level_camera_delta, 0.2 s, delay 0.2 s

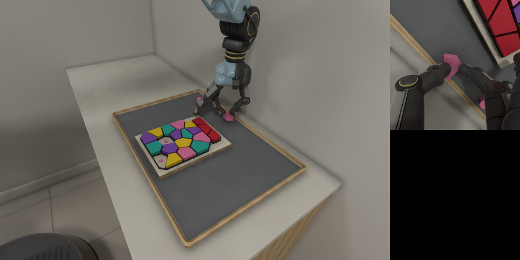R 122 382 610, 0 100 0, -99 0 11, 12, tips 0 -19 176, 30 107 170, 0 16 179, -30 104 173. Camera 444, 1 62 79, 100 -2 0

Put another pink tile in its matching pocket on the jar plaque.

R460476460501560500488t500515494i500492505m500477490r500504498
